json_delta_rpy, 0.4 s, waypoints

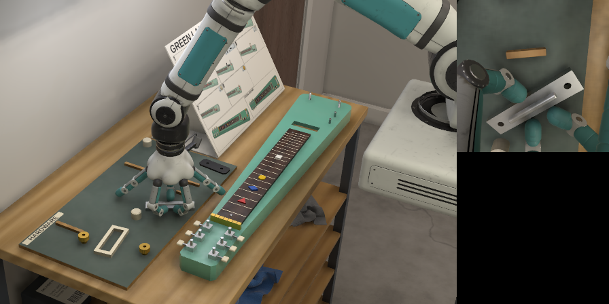R 580 137 14, 0 0 -100, -50 86 0, 31, tips 0 -24 133, 113 -37 129, 14 18 132, -14 19 132, -112 -36 130. Base. Camera -56 1243 976, 35 -77 -54, -90 -44 4

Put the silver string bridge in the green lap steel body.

{"arm": {"position": {"x": 0.6, "y": 0.6, "z": -3.0}, "rotation": {"roll": 0.2, "pitch": -0.1, "yaw": -0.2}, "grip": 0.18, "thumb": {"thumb_x": 0.0, "thumb_y": 1.5, "thumb_z": 0.0}, "index": {"index_x": -0.1, "index_y": 0.6, "index_z": 0.3}, "middle": {"middle_x": -0.5, "middle_y": -0.2, "middle_z": 0.2}, "ring": {"ring_x": 0.4, "ring_y": -0.5, "ring_z": 0.2}, "little": {"little_x": -2.1, "little_y": -0.6, "little_z": -2.2}}, "base": {"forward": -0.1, "left": 0.1, "turn_left": 0.0}}
